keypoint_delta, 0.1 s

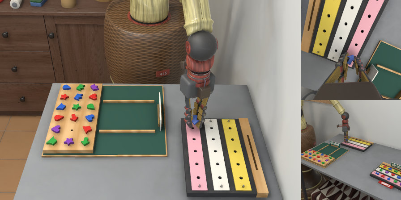R 141 816 881, 0 100 1, -90 0 -43, 18. Base. Camera 871, 0 64 77, 100 -1 0

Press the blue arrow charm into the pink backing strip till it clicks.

R500513500483499492516499508 B500500500
